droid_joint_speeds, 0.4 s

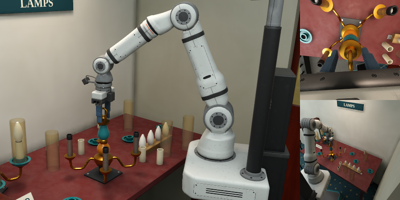R joints 0 18 112 0 51 -168, 526 -3 267, 0 0 -100, -21 -98 0, 54. Torso joints 517. Camera 92 1384 809, 16 -94 -30, -98 -18 4

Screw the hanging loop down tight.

[0.00, 0.00, 0.00, 0.00, 0.00, 0.01, 0.82, 0.000]
